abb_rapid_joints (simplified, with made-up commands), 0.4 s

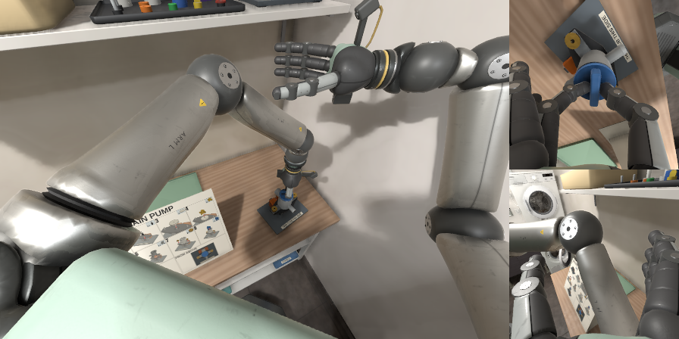R joints 63 13 -18 100 -78 21 160, 474 85 673, -23 97 -7, 97 23 -2, 126, tips 0 -75 145, 23 74 147, 0 74 147, -23 74 147. L joints 104 -3 -142 77 -40 23 -172, 578 29 169, 0 0 -100, -98 -22 0, 9, tips 0 15 145, 23 -85 143, 0 -12 147, -23 -79 145. Torso joints 906. Base. Camera 130 24 809, 62 21 -76, 32 -95 0
T_ROB_R: MoveAbsJ [62.6,13.4,-18.3,100.0,-78.2,21.3,160.3], v10, fine, tool0;
T_ROB_R: g_MoveTo 126.1;
T_ROB_R: Set_thumb [0.0,-75.3,145.1];
T_ROB_R: Set_index [23.0,73.6,146.7];
T_ROB_R: Set_middle [0.0,73.6,146.7];
T_ROB_R: Set_ring [-23.0,73.6,146.7];
T_ROB_L: MoveAbsJ [104.0,-3.3,-142.1,77.5,-39.6,23.4,-172.1], v10, fine, tool0;
T_ROB_L: g_MoveTo 9.3;
T_ROB_L: Set_thumb [0.0,15.1,144.8];
T_ROB_L: Set_index [23.0,-84.6,142.7];
T_ROB_L: Set_middle [0.0,-11.9,146.8];
T_ROB_L: Set_ring [-23.0,-79.4,144.9];
Set_torso [905.5];
Set_base [0.0,0.0,0.0];

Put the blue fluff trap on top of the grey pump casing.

T_ROB_L: MoveAbsJ [102.4,-1.7,-138.2,76.7,-44.3,21.9,-157.9], v40, fine, tool0;
T_ROB_L: g_MoveTo 22.3;
T_ROB_L: Set_thumb [0.0,23.2,144.6];
T_ROB_L: Set_index [23.0,-91.2,138.3];
T_ROB_L: Set_middle [0.0,-21.0,146.7];
T_ROB_L: Set_ring [-23.0,-88.4,139.3];
